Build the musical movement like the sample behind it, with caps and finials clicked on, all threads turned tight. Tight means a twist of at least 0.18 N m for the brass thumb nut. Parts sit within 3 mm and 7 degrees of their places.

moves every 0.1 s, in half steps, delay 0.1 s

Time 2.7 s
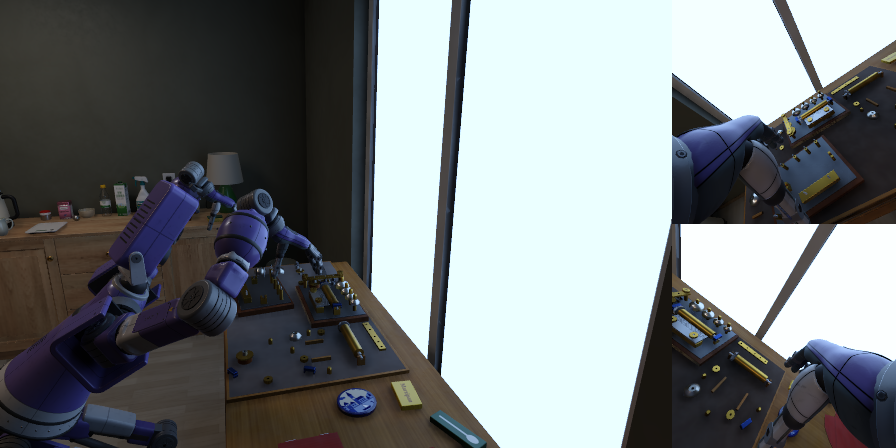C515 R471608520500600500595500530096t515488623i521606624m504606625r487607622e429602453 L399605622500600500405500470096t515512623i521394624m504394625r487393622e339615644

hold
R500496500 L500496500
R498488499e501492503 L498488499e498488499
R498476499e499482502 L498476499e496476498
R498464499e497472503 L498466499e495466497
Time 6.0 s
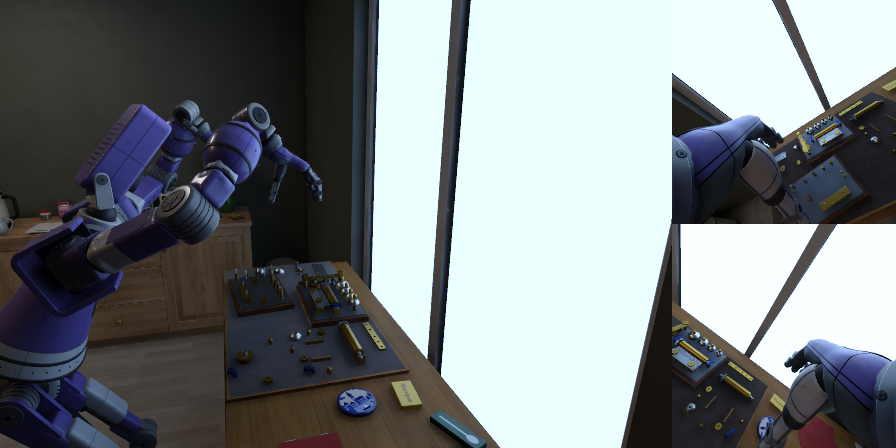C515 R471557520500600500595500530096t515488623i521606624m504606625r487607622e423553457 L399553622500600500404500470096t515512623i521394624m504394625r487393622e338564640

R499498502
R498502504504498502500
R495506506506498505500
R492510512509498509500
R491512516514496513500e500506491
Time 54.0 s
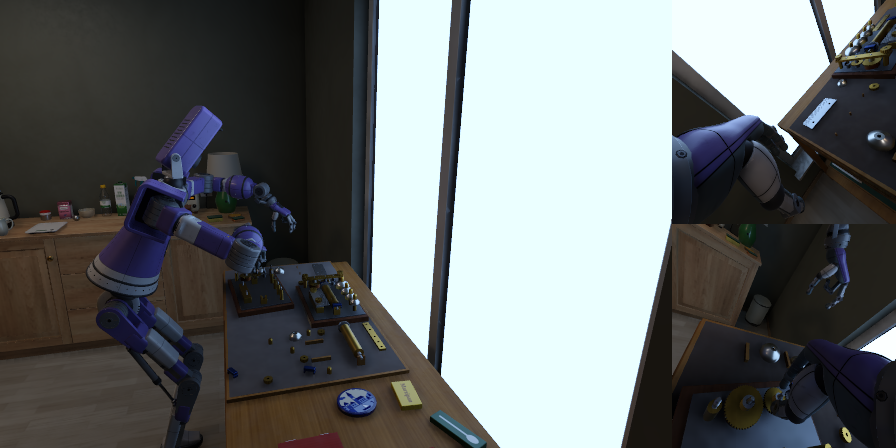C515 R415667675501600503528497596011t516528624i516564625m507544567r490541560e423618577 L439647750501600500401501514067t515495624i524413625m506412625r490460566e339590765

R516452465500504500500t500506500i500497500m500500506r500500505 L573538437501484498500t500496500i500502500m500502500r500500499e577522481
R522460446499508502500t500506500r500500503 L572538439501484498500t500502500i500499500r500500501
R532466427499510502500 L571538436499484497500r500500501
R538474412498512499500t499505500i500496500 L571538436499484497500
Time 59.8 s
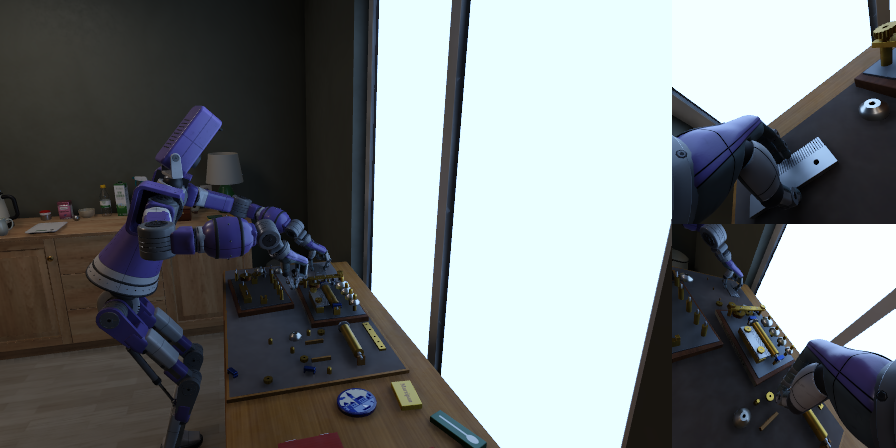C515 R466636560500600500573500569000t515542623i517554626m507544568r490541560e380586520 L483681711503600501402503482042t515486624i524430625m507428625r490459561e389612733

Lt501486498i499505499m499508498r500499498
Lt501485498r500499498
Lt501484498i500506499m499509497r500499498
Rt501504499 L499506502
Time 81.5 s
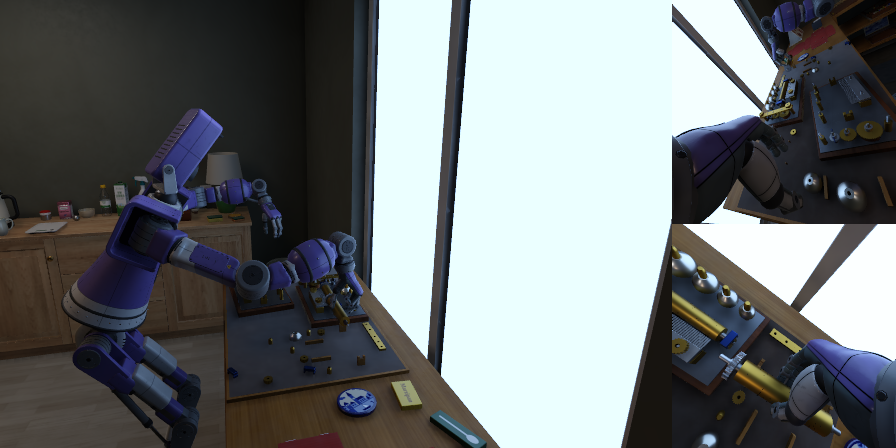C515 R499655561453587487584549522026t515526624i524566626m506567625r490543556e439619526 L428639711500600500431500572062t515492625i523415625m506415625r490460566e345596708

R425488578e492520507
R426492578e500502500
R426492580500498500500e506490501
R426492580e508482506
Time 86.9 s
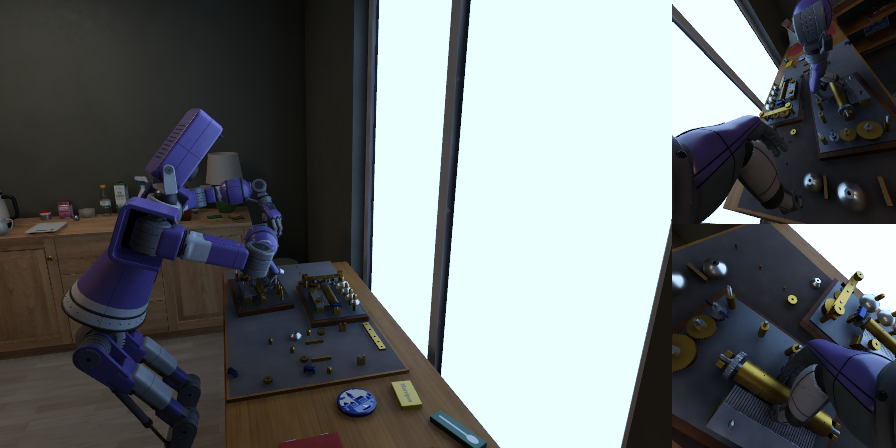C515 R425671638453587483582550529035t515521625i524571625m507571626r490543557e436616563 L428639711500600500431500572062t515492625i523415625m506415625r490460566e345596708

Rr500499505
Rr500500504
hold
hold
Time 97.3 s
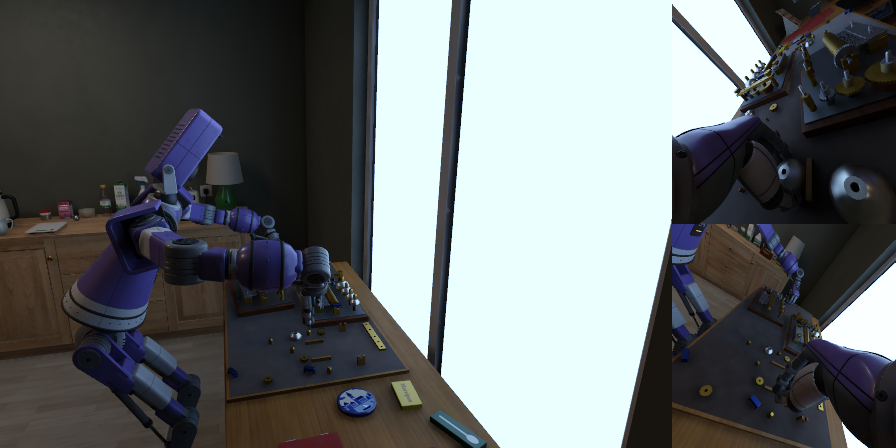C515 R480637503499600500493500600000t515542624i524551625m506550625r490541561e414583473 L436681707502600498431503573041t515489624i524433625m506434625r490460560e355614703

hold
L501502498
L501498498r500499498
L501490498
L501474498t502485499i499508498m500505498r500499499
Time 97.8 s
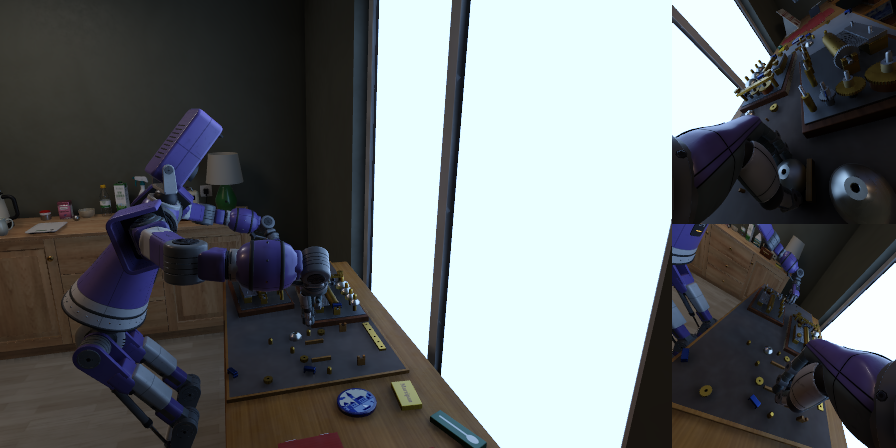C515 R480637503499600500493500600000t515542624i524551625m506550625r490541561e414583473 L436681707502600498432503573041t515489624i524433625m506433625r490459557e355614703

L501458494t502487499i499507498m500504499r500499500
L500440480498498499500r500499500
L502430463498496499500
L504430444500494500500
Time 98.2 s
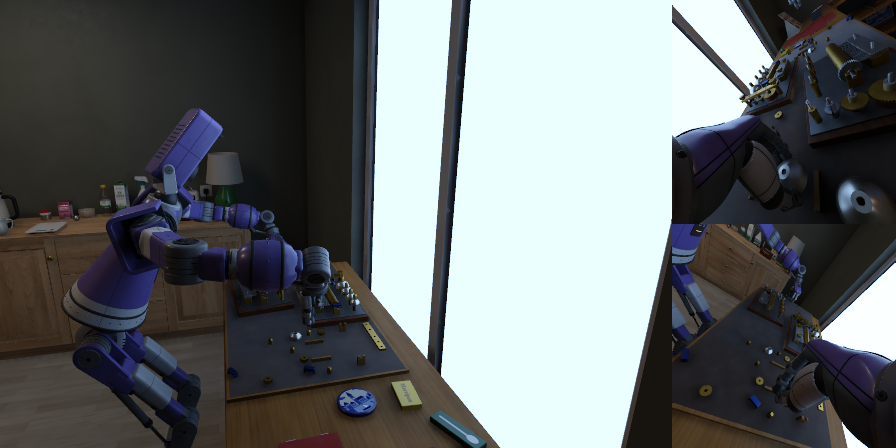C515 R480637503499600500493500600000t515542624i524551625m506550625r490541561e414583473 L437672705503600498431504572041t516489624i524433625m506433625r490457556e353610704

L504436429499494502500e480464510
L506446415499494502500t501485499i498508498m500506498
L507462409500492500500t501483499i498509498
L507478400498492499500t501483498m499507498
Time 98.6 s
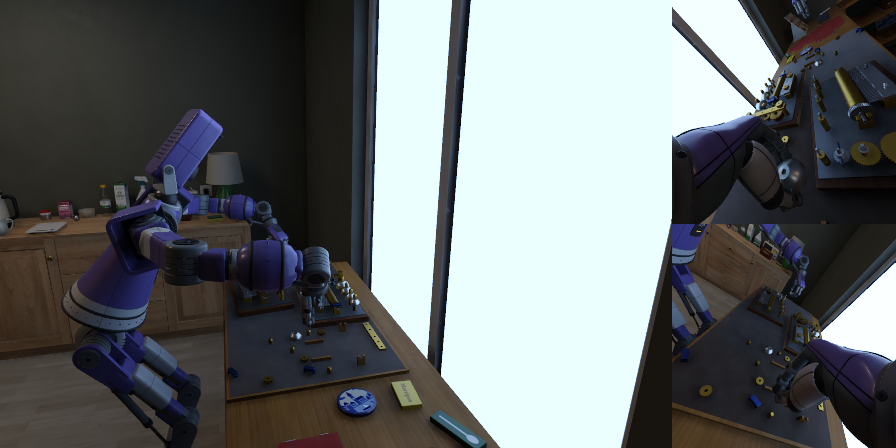C515 R480637503499600500493500600000t515542624i524551625m506550625r490541561e414584473 L437658690502600498428503569041t516489624i524433625m506433625r490457556e348603707

L507490395498492499500
L507496393498492499500
L508500391498492499500
L507506404497492501500
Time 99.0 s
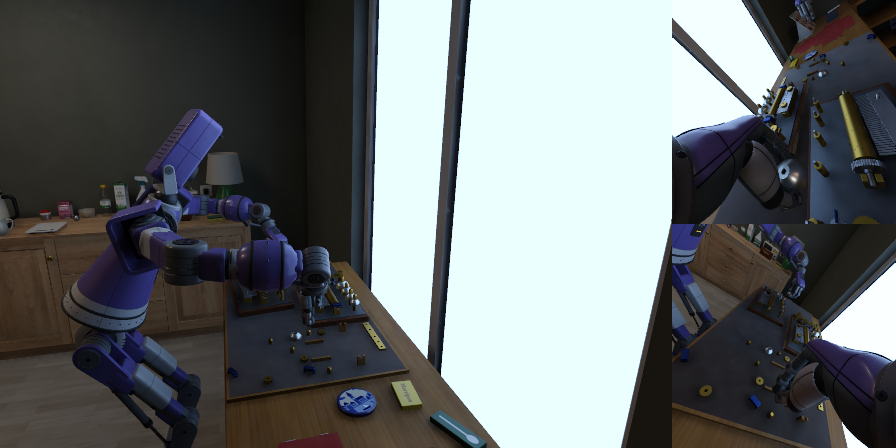C515 R480637503499600500493500600000t515542624i524551625m506550625r490541561e414584473 L439655667503600498424504565041t516489624i524433626m506433625r490457556e350604706

L506514415497492501500
L504524438500494500500
L501530459500496500500t501486499i499509498m501506498
L501526478t501487499i499508498m501505498
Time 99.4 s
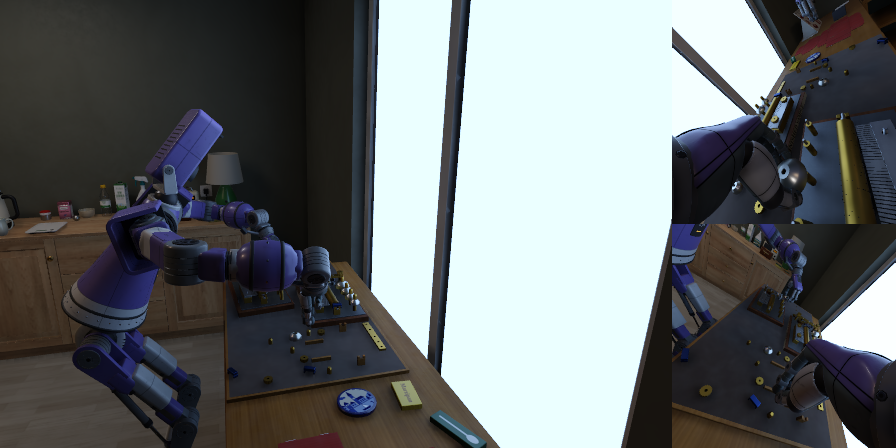C515 R480637503499600500493500600000t515542624i524551625m506550625r490541561e414584473 L440658649503600498420503560041t516489624i524433626m506433625r490457556e357611704

L501520494t501488499e503502497
L500512500
hold
hold
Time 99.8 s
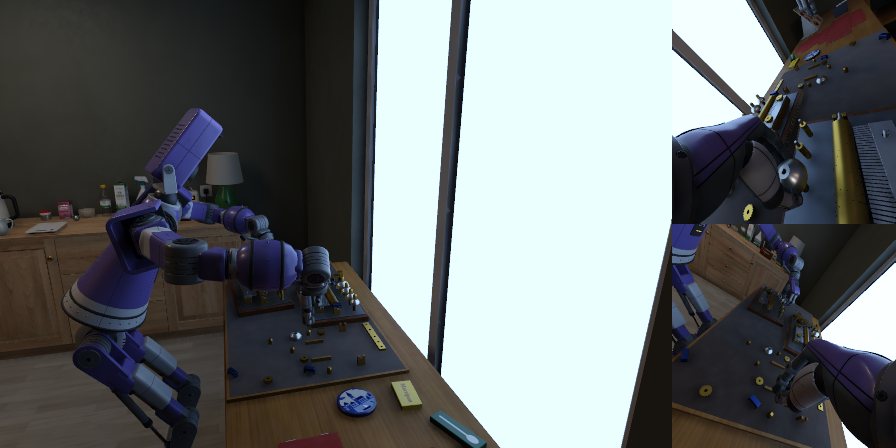C515 R480637503500600500493500600000t515542624i524551625m506550625r490541561e414583473 L441663646503600498420504560041t516489624i524433626m507433625r490457556e358612703

hold
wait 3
L500504500504500502500
L502508501505500504500
L502510501
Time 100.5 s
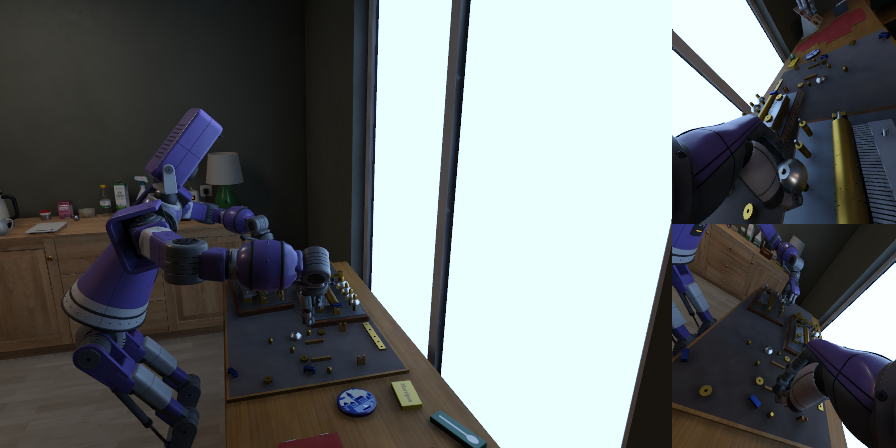C515 R480637503499600500493500600000t515542624i524551625m506550625r490541561e414583473 L440663646502600499420503560041t516489624i524433626m507433625r490457556e359613703

L502512501503500503500
L500512500
L500510500
hold
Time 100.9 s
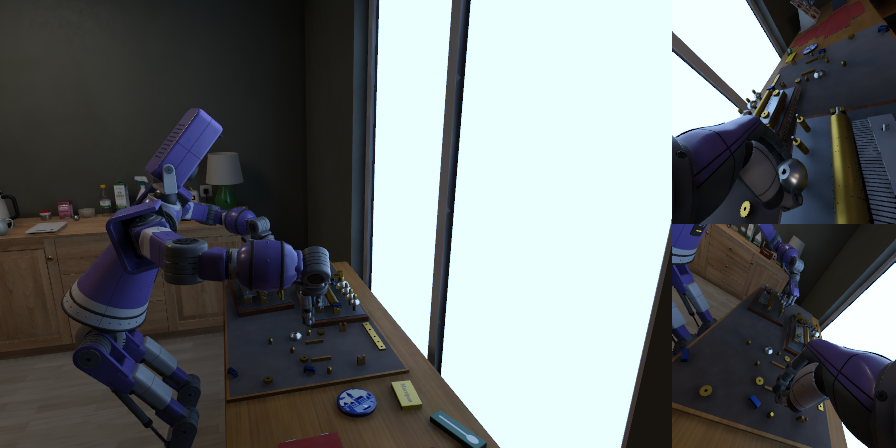C515 R480637503499600500493500600000t515542624i524551625m506550625r490541561e414583473 L441666646500600501420499560041t516489624i524433626m507433625r490457556e360614702

hold
hold
L500506500
L500510500
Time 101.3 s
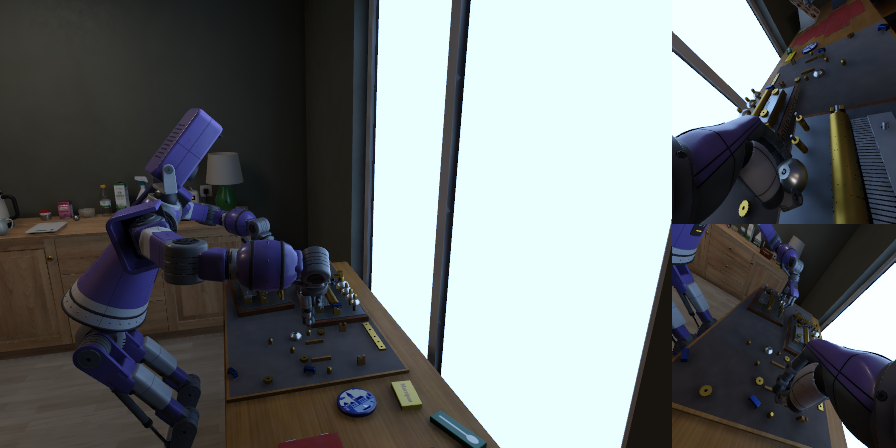C515 R480637503499600500493500600000t515542624i524551625m506550625r490541561e414583473 L441666646500600501420499560041t516489624i524433626m507433625r490457556e360614702

L500514500
L500514500
hold
hold
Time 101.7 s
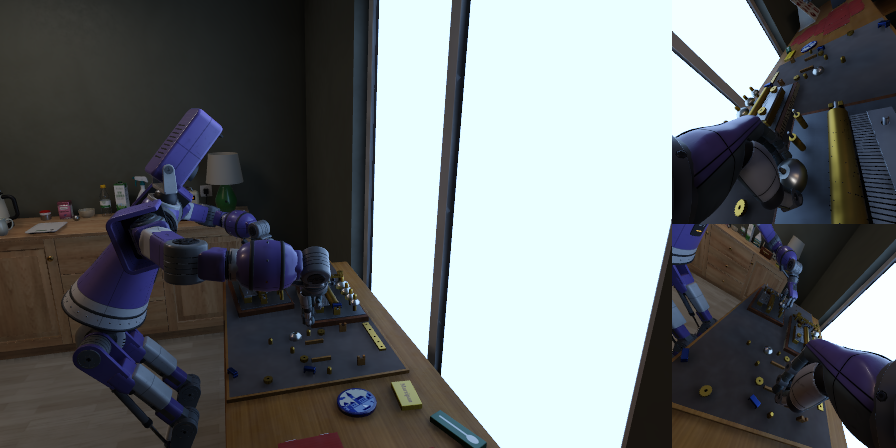C515 R480637503499600500493500600000t515542624i524551625m506550625r490541561e414583473 L441669646500600501420500560041t516489624i524433626m507433625r490457556e360615702

hold
Lt500493499i500503499m500502499
Lt500501500i500501500m500501500
Li500499500m500499500
Lt500501500i500498500m500498500
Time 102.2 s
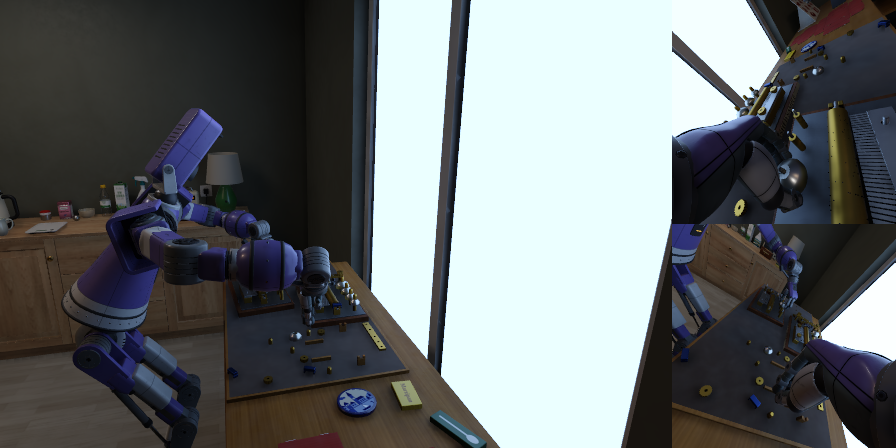C515 R480637503499600500493500600000t515542624i524551625m506550625r490541561e414583473 L441669646500600501420499560042t516490624i524433626m507433625r490457556e360615702

Lt500501500i500497500m500497500
Lt500502500i500497500m500497500
Lt500506500i500488500m500488500r500501504
Li500486500m500486500r500501505
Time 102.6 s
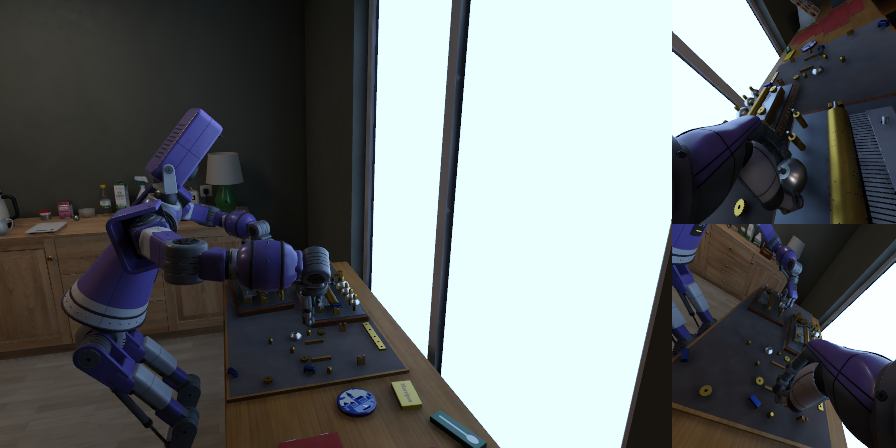C515 R480637503499600500493500600000t515542624i524551625m506550625r490541561e414583473 L441669646500600501420499560047t516492624i524430626m507430625r490457556e360615702

Lt500502500m500488500r500501505
Lt500497500r500501505
Lt499495500r500501505
Lt499495500r500501504
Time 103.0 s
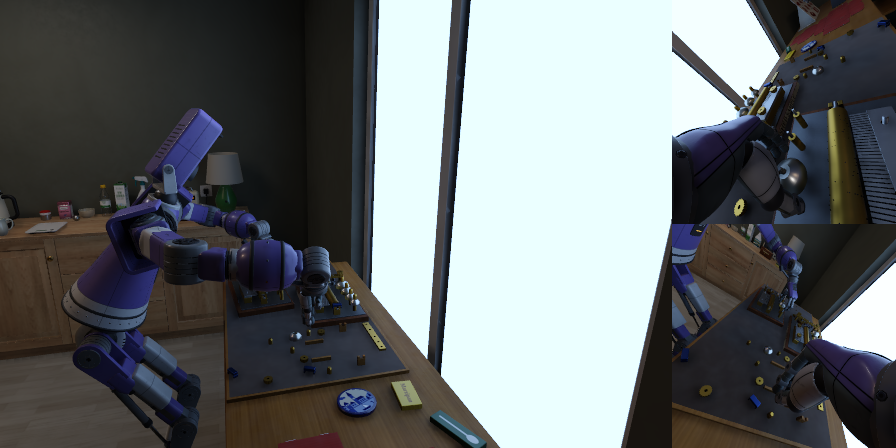C515 R480637503499600500493500600000t515542624i524551625m506550625r490541561e414583473 L441669646500600501420499560064t516496624i524416626m507416625r490458562e360615702

hold
L500498500
L500490500t500499500
L500476500
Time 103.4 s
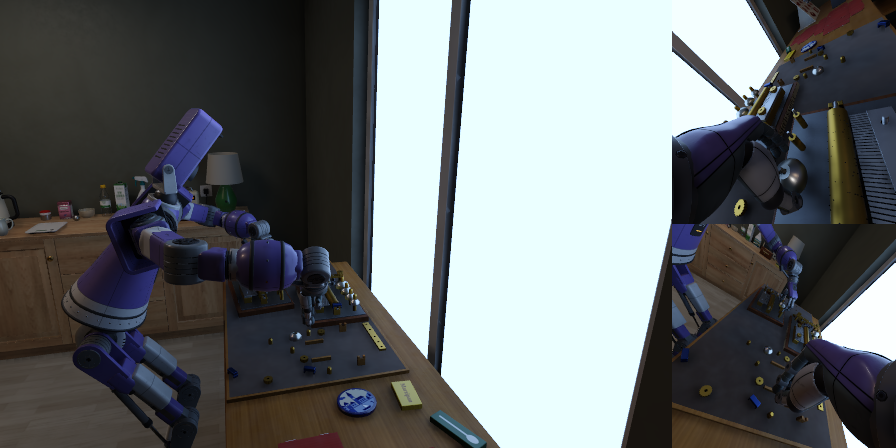C515 R480637503499600500493500600000t515542624i524551625m506550625r490541561e414583473 L441669646500600501420499560060t515491624i524416626m507416625r490459566e360615702

L504464502500498500500
L513452506500494500500
L528452515500490500500t500495500i500504500m500505500
L546460525498482499500
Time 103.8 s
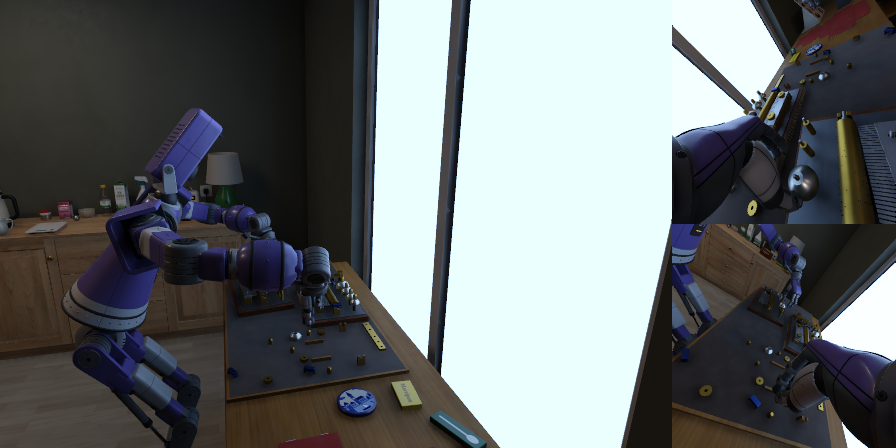C515 R480637503499600500493500600000t515542624i524551625m506550625r490541561e414583473 L442660647500600501418499557060t515491624i524416626m507416625r490459566e361613702

L565474536498474499500t500495500i500504500
L585486546499468497500t500497500
L594496550501464498500t500492499i499504499m500504499r500500498
L596502551501462498500t500499500i500502500m500501500r500500501e557506476
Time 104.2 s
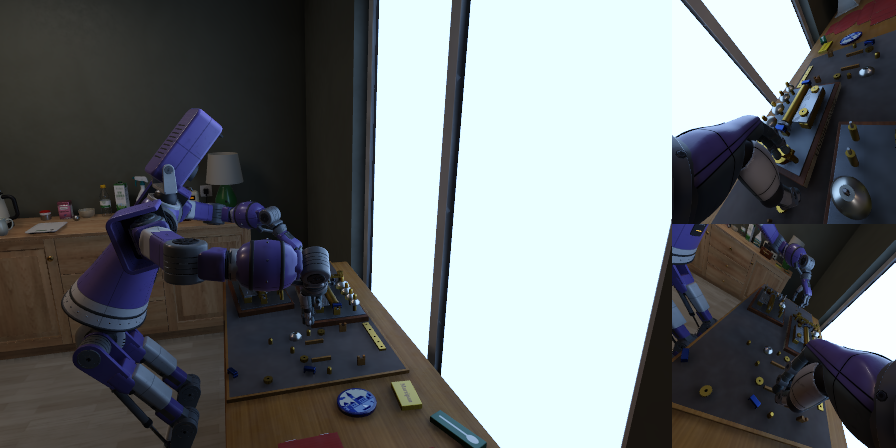C515 R480637503499600500493500600000t515542624i524551625m506550625r490541561e414583473 L458655656501600500408501540050t515485624i524420626m507421625r490459566e368613700

L596508551500462496500t500501500i500501500
L592518549500464496500i500499500
L586532547502466496500
L579548543502468496500
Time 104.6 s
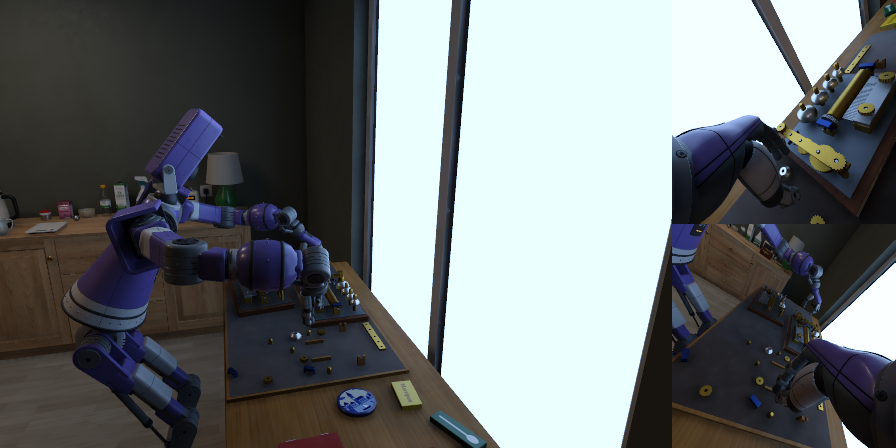C515 R480637503500600500493500600000t515542624i524551625m506550625r490541561e413583473 L478658667502600499401502513048t515485624i524422625m507422625r490459566e381615694

L566558535501474498500
L546558525501482498500
L530550516502488496500
L514538509
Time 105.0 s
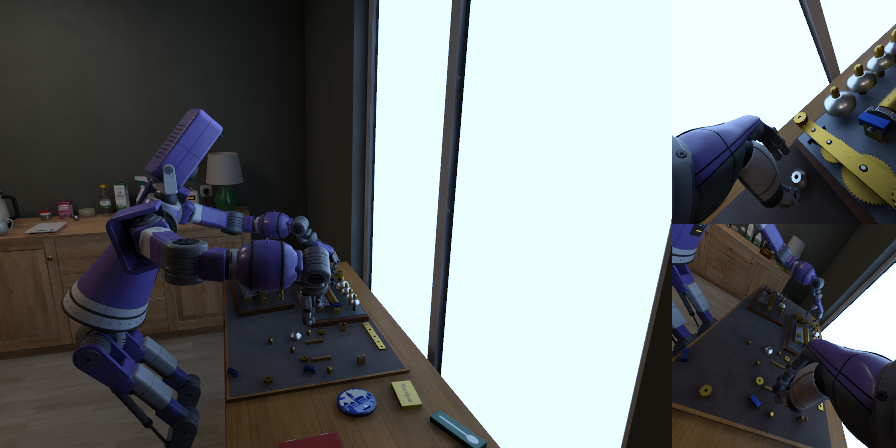C515 R480637503500600500493500600000t515542624i524551625m506550625r490541561e413583473 L491670673502600499400502496048t515485624i524421625m507422625r490459566e391619685

L505522503503498499500
hold
L500502500
hold
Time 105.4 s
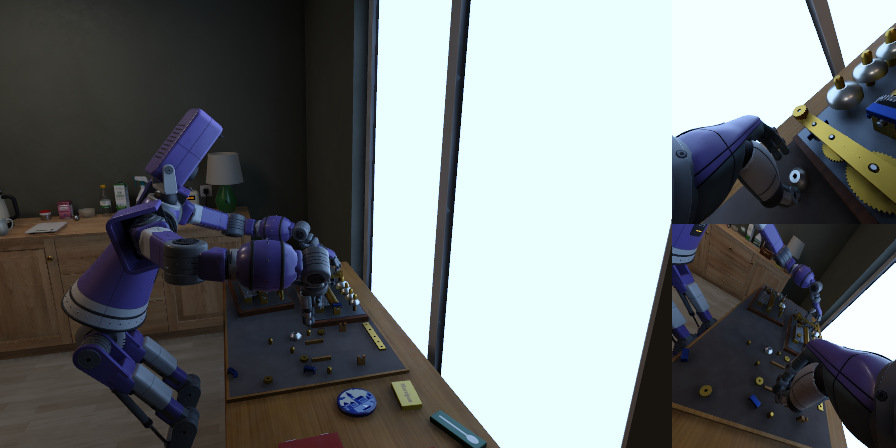C515 R480637503499600500493500600000t515542624i524551625m506550625r490541561e414583473 L492673674503600501400503494048t515485624i524421625m507422625r490459566e392621682

hold
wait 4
L498510499
L498520499
L499528497
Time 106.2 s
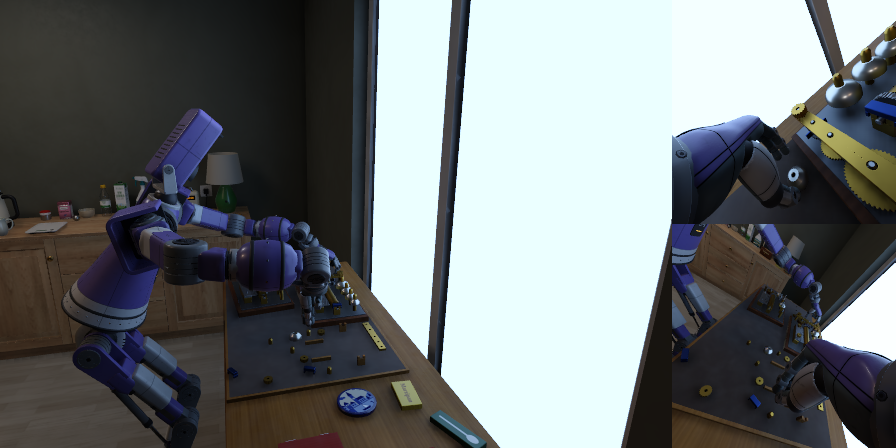C515 R480637503499600500493500600000t515542624i524551625m506550625r490541561e414583473 L492675674503600501400503494048t515485624i524421625m507422625r490459566e392621682

L499532497
L499528497
L500518500
L502508501
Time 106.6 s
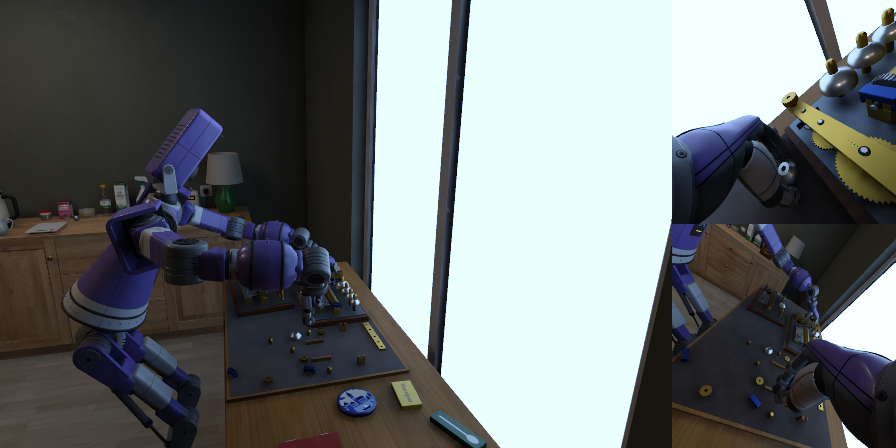C515 R480637503499600500493500600000t515542624i524551625m506550625r490541561e414583473 L492681674503600501400503494048t515485624i524421625m507422625r490459566e392624681

hold
hold
Lt500497500i500503500m500503500
Lt500494500i500505500m500505500
hold
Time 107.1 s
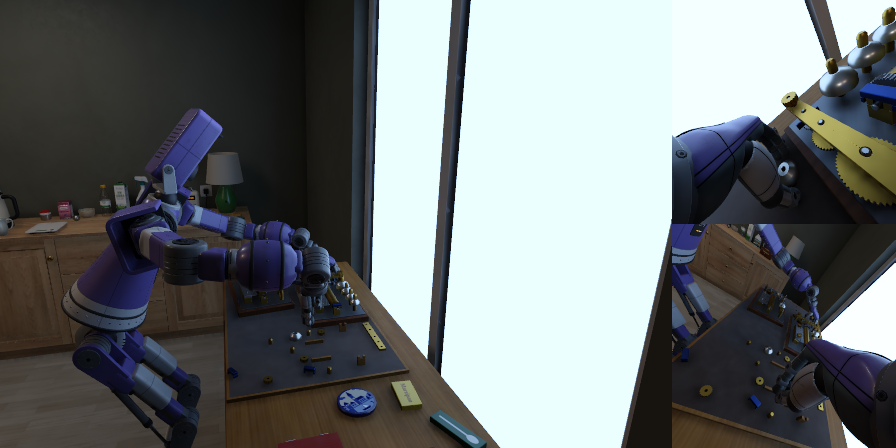C515 R480637503500600500493500600000t515542624i524551625m506550625r490541561e414583473 L492681674503600500400503494049t515486624i524422625m507422625r490459566e392624680

Li500505500m500505500
Li500505500m500505500
Lt500495500m500505500
Lt500495500i500505500m500505500
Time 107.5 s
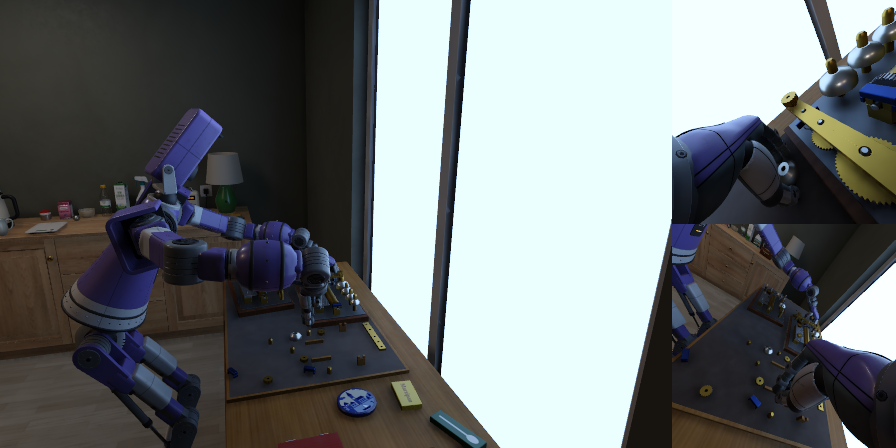C515 R480637503500600500493500600000t515542624i524551625m506550625r490541561e414583473 L492681674503600500400503494040t515483624i524428625m507429625r490459566e392624680

Lt500495500i500505500m500505500
Lt500495500m500505500
Lt500494500i500505500m500505500
Lt500494500i500505500m500505500
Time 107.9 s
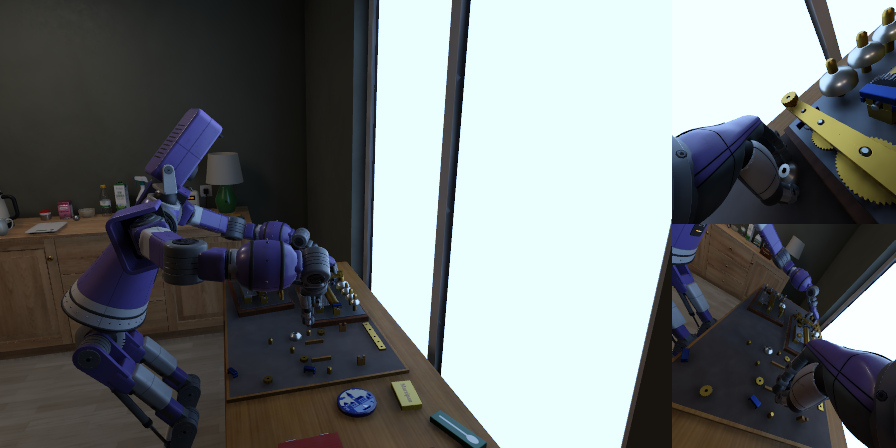C515 R480637503500600500493500600000t515542624i524551625m506550625r490541561e414583473 L492681674503600500400503494032t515481624i524434625m507435625r490459566e392624680

L499506502t500499500i500505500m499500500
Lt501494499i500501499m500502499r500500499
Lt501488498i499503499m500504498r500500497
Lt501482496i499505498m500507497
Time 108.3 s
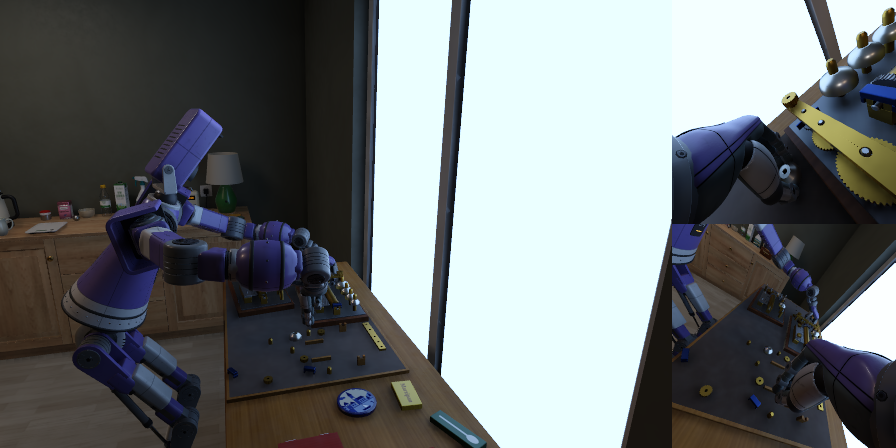C515 R480637503499600500493500600000t515542624i524551625m506550625r490541561e414583473 L492681674503600500400503494030t515481625i524437626m506436626r490459566e392624680

Li499506498r500500497
Li499507498m499507498r500500497
Lt501484497i499508498
Lr500500497
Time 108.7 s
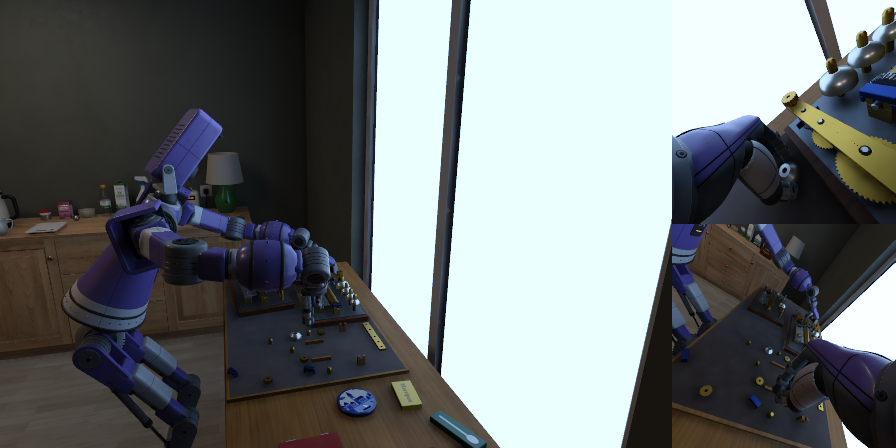C515 R480637503500600500493500600000t515542624i524551625m506550625r490541561e414583473 L492681674503600500400503494027t515479624i524436625m506437625r490459563e392624680

Lm500507497r500500497
hold
Lr500499497
hold
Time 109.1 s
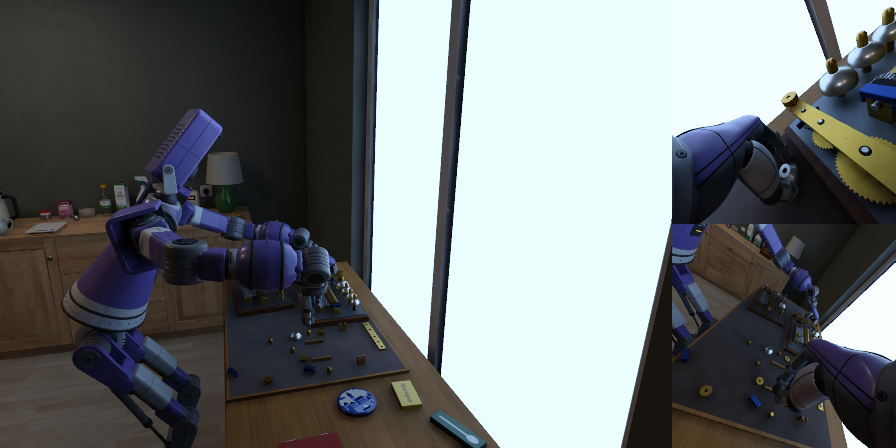C515 R480637503500600500493500600000t515542624i524551625m506550625r490541561e414583473 L492681674503600500400503494027t515479624i524437625m506438625r490459559e392624680

L500504500
L500500500r500499499
L500494500
L500480500e497486512
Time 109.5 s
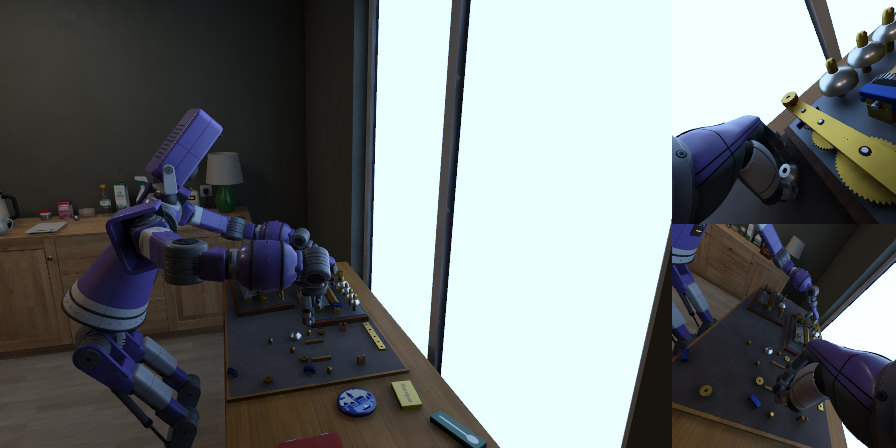C515 R480637503499600500493500600000t515542624i524551625m506550625r490541561e414583473 L492681674503600501400503494027t515479624i524436625m506437625r490458557e392624680

L498462499498502499500
L491448491
L485436480500504500500
L473428468500506500500
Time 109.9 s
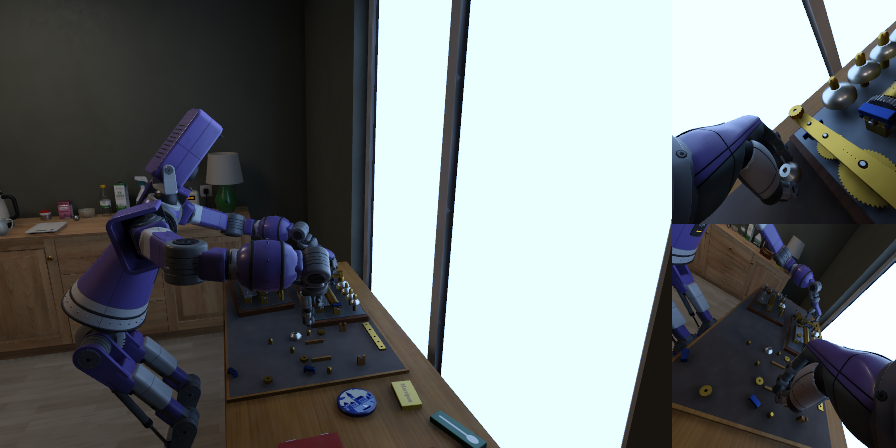C515 R480637503499600500493500600000t515542624i524551625m506550625r490541561e414584473 L490672672504600500400503495027t515479624i524436625m506437625r490458556e391621683

L461434456499508502500
L452446442499512502500
L445456433500514500500
L438472425500514500500
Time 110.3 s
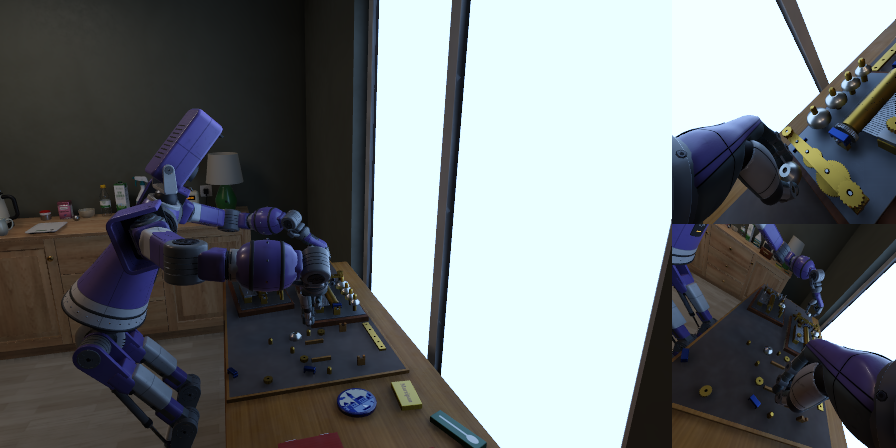C515 R480637503499600500493500600000t515542624i524551625m506550625r490541561e414584473 L481658662504600500400504503027t515479624i524436626m506437625r490458556e386618689

L436486424499514502500e478498514
L435496422499516502500
L434500419499516502500
L432502418499516502500
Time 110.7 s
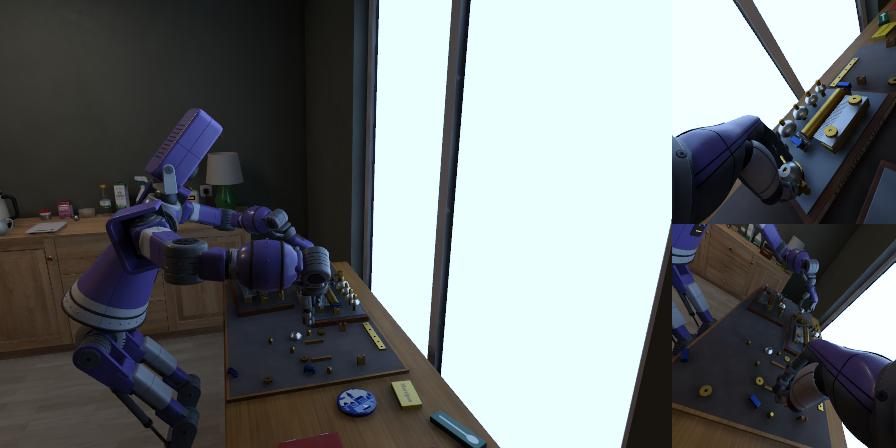C515 R480637503499600500493500600000t515542624i524551625m506550625r490541561e414583473 L467655645504600500401504514027t515479624i524436626m506437625r490458556e381618692

L433502421499516502500
L437508427499516502500
L450514437499514502500
L461522451499510502500
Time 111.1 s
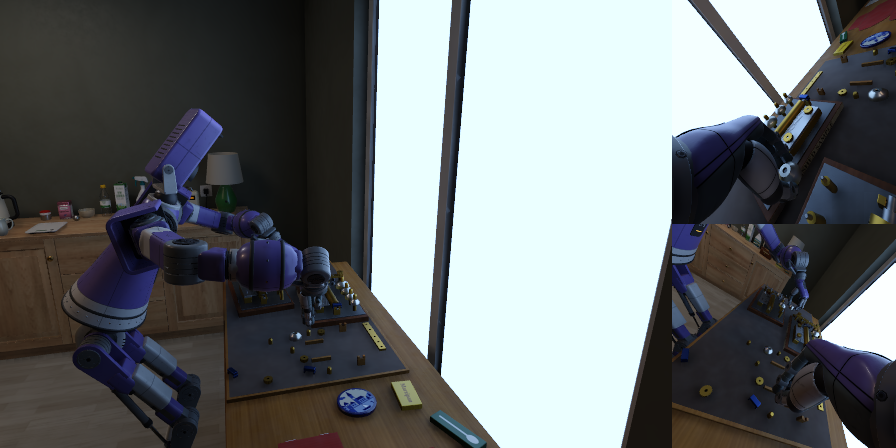C515 R480637503499600500493500600000t515542624i524551625m506550625r490541561e414583473 L454656628503600500403503525027t515479624i524436626m506437625r490458556e379621692

L473526468500506500500
L485524484e496508498
L496520494
hold
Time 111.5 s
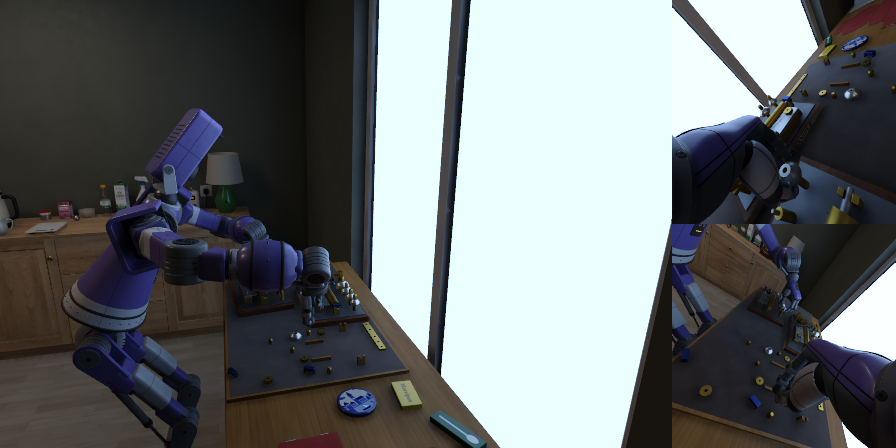C515 R480637503499600500493500600000t515542624i524551625m506550625r490541561e414583473 L448661622503600499404503528027t515479624i524436626m506437625r490458556e379624690

L500504500
hold
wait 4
L500502500497500501500
L502506501495500502500
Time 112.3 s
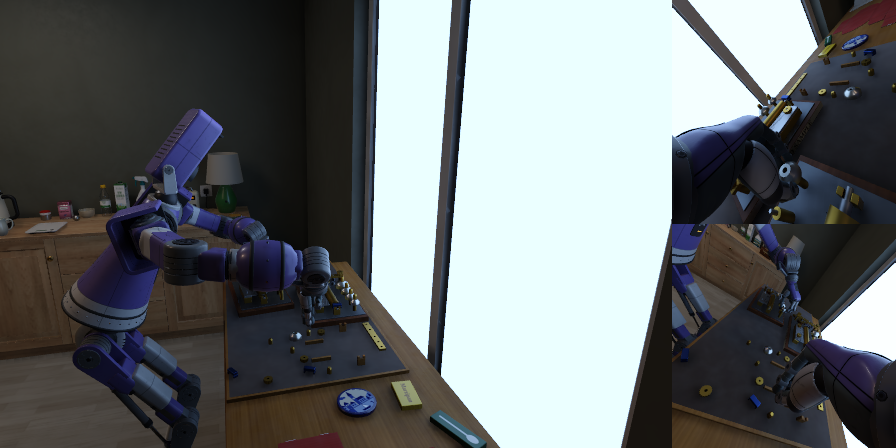C515 R480637503499600500493500600000t515542624i524551625m506550625r490541561e414584473 L449662622503600499404503529027t515479624i524436626m506437625r490458556e379625690

L502510501
L502512501
L500510500
L500508500
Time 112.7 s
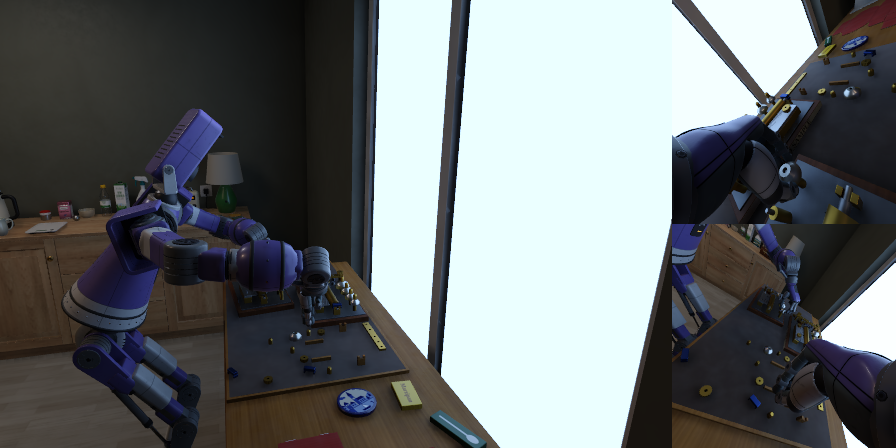C515 R480637503499600500493500600000t515542624i524551625m506550625r490541561e414584473 L449664622502600497404503528027t515479624i524436626m506437625r490458556e378625690

L500504500498502499500
L500502500
L500500500500500500500t500484497i498509497r500499499
hold
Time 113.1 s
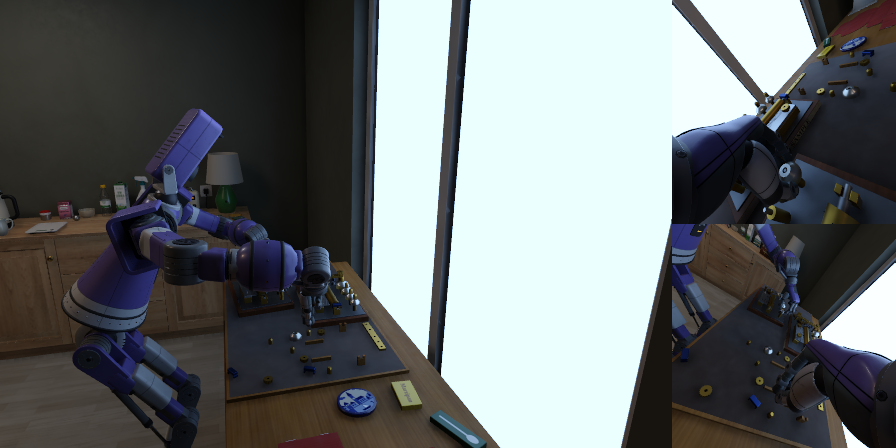C515 R480637503499600500493500600000t515542624i524551625m506550625r490541561e414584473 L449665622503600496404504529027t515479624i524436625m506437625r490457556e377626690

hold
L500506500
L500512500
L500514500
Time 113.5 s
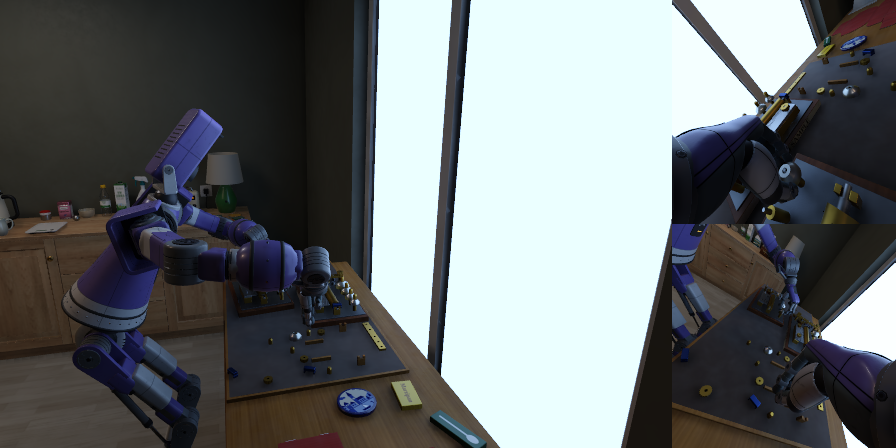C515 R480637503499600500493500600000t515542624i524551625m506550625r490541561e414584473 L449666622503600496404503529027t514479624i523437625m506437625r490457555e377626690

L500512500
L500508500
hold
hold
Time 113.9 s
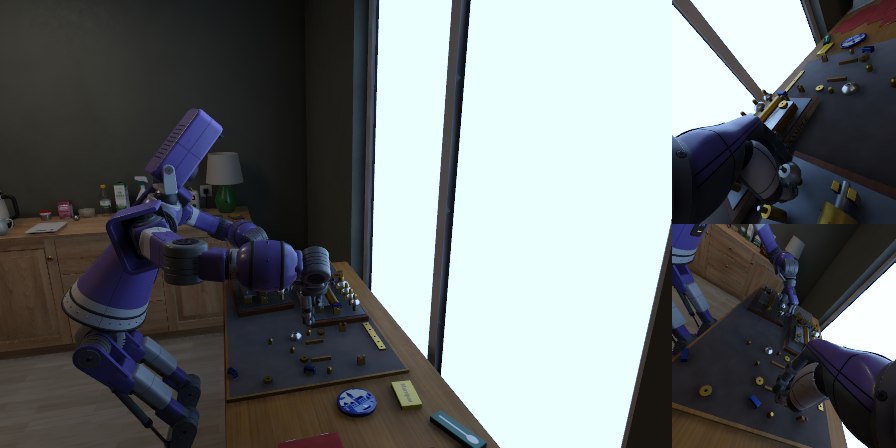C515 R480637503499600500493500600000t515542624i524551625m506550625r490541561e414584473 L449668622503600496404503529028t514480625i523436625m506437625r490457555e376627690

Lt501492499i499504499m500503499
Lt501500500i500501500m500501500
Lt500501500i500499500m500499500
Lt500501500i500498500m500498500
Lt500502500i500498500m500498500
Lt500502500i500497500m500497500
Lt500507500i500489500m500488500r500502504
Lt501505500i500489500m500488500r500503506
Lt501501500r500502507
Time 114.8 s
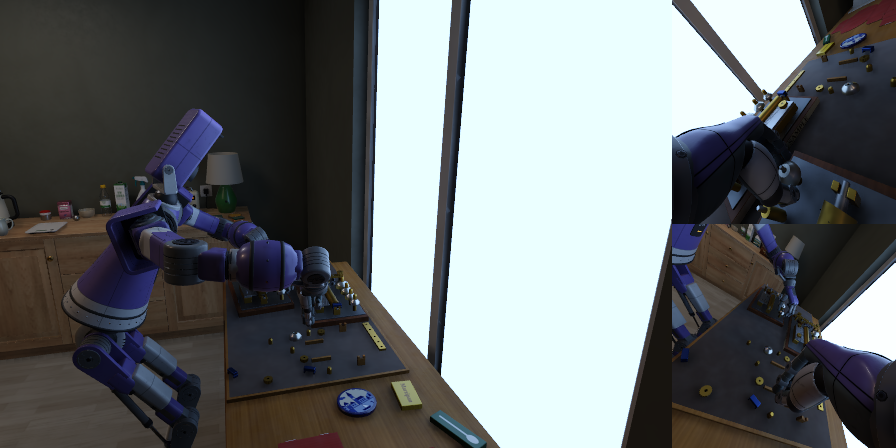C515 R480637503499600500493500600000t515542624i524551625m506550625r490541561e414584473 L449668622502600496404503529041t514485625i523428626m506429626r490458557e376627690

Lt501498500r500501506
Lr500500504
Lr500500503
Lt500499500
